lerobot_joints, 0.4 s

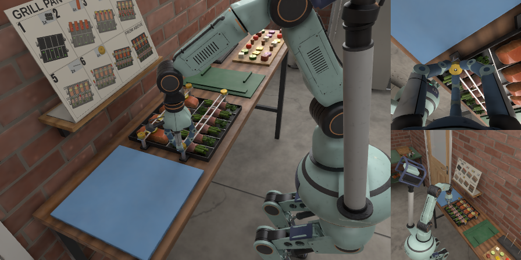R joints -24 11 102 -6 57 95, 409 180 67, 0 0 -100, 38 -93 0, 20, tips 0 -18 146, 14 8 146, -17 9 146. Torso joints 147. Base. Camera 48 810 692, 34 -71 -62, -93 -36 -10
{"j1.pos": -24.2, "j2.pos": 10.8, "j3.pos": 102.1, "j4.pos": -5.7, "j5.pos": 56.6, "j6.pos": 94.7, "grip.pos": 14, "thumb_x.pos": 0.0, "thumb_y.pos": -18.4, "thumb_z.pos": 145.9, "index_x.pos": 14.4, "index_y.pos": 8.3, "index_z.pos": 146.0, "middle_x.pos": -16.8, "middle_y.pos": 9.2, "middle_z.pos": 146.0, "t1.pos": 146.6, "forward.pos": 0.0, "left.pos": 0.0, "turn_left.pos": 0.0}

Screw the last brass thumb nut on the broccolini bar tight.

{"j1.pos": -24.1, "j2.pos": 10.7, "j3.pos": 102.1, "j4.pos": -5.7, "j5.pos": 56.8, "j6.pos": 110.0, "grip.pos": 15, "thumb_x.pos": 0.0, "thumb_y.pos": 11.6, "thumb_z.pos": 127.3, "index_x.pos": -19.7, "index_y.pos": -10.5, "index_z.pos": 116.5, "middle_x.pos": 19.0, "middle_y.pos": -10.7, "middle_z.pos": 116.3, "t1.pos": 146.6, "forward.pos": 0.0, "left.pos": 0.1, "turn_left.pos": 0.0}
